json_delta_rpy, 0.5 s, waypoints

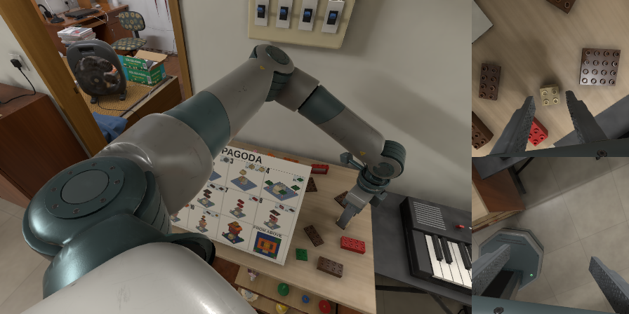R 432 -295 1104, 0 0 -100, 0 -100 0, 128. L 601 144 844, 0 0 -100, 100 6 0, 50. Base. Head 52 45. Camera 106 63 1477, 43 56 -71, 79 -61 0

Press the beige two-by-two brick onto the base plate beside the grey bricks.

{"right": {"position": {"x": -0.3, "y": 0.3, "z": 0.2}}, "left": {"position": {"x": 0.0, "y": 2.7, "z": -5.7}}, "head": {"pan": -0.1, "tilt": 0.0}}
